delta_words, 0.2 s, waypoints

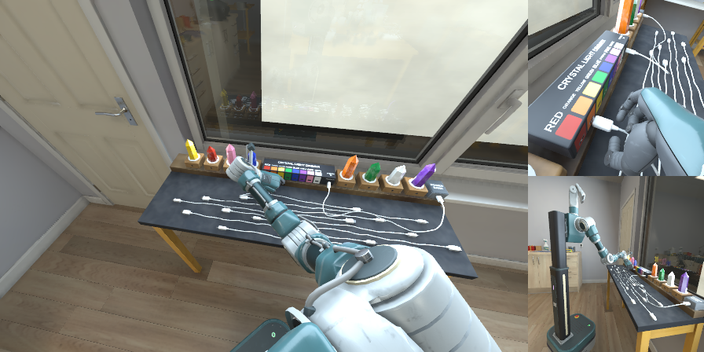R 34 647 534, 7 90 43, 98 1 -18, 12, tips 15 28 106, 18 67 108, 6 43 67, -10 42 59, -22 39 53. Base. Head -35 48. Camera 694, 0 75 67, 100 0 0

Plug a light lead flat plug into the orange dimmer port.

R down 1 near 1 ccw 1 close 1t501500500i499500500m500500505r500498505l501500502 B500500500
